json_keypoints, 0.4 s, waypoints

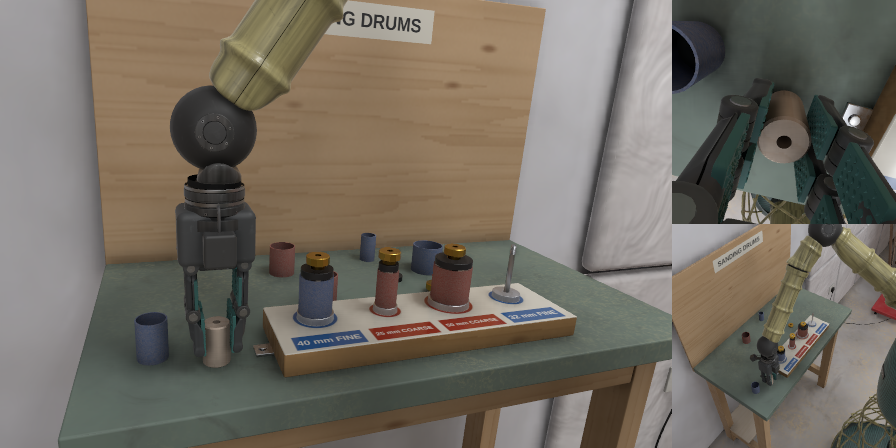R 659 -17 901, 0 0 -100, -40 -91 0, 27. Camera 198 245 1180, 69 -67 -27, -68 -73 5
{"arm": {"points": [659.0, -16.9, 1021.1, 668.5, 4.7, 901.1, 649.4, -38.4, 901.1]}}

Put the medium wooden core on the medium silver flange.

{"arm": {"points": [659.7, -17.2, 1029.5, 667.2, 1.6, 909.6, 651.2, -34.9, 909.5]}}
